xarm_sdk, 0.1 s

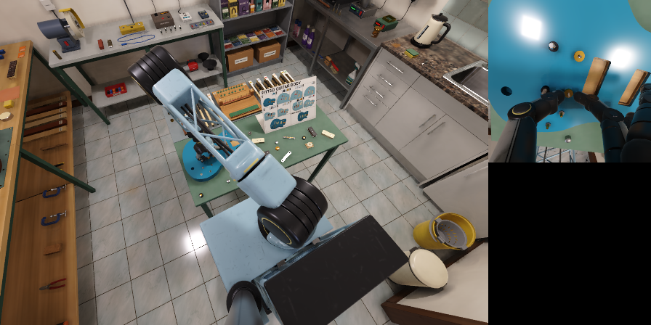R 669 69 70, 1 -7 -100, 18 -98 7, 15, tips 0 -21 176, 30 123 158, 0 18 178, -30 119 162. Camera -2 172 1119, 43 -23 -87, -48 -88 0
arm.set_servo_cartesian([669.2, 69.0, 69.9, 176.0, 0.0, 10.1])
arm.set_gripper_position(84)
arm.move_thumb(0.0, -20.8, 176.0)
arm.move_index(30.3, 123.0, 158.3)
arm.move_middle(0.0, 17.7, 177.8)
arm.move_ring(-30.3, 119.1, 161.9)

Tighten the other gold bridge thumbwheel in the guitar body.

arm.set_servo_cartesian([669.6, 69.3, 70.3, 176.0, 0.0, 39.5])
arm.set_gripper_position(86)
arm.move_thumb(0.0, -20.6, 176.1)
arm.move_index(30.3, 123.5, 157.8)
arm.move_middle(0.0, 18.5, 177.8)
arm.move_ring(-30.3, 121.9, 159.0)
